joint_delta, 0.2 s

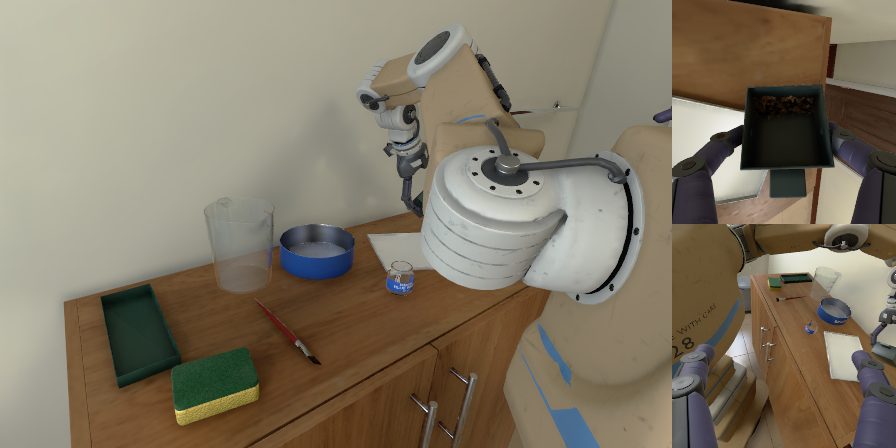R joints 107 40 -57 102 -64 52 164, 318 -68 327, -28 84 -47, 92 37 12, 126, tips 0 -74 146, 0 74 147. L joints 120 -1 134 55 74 13 -4, 600 266 100, 36 -40 -84, 62 -58 53, 65, tips 0 43 146, 0 -39 146. Torso joints 362. Camera -250 362 383, 90 13 -41, 16 -99 5

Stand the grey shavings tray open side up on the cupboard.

L482502489460495479434485t500488498i500518497
